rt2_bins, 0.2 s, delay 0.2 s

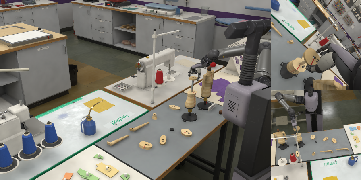R 503 -112 1063, 0 11 -99, 97 25 3, 33, tips 13 10 104, 12 73 105, 5 38 52, -9 36 47. Base. Camera -719 1153 1795, 75 -50 -43, -55 -83 0

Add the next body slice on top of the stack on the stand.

0 128 128 113 149 134 127 200 128 128 128 128 128 128 128 128 128 128 128 128 128 128 128
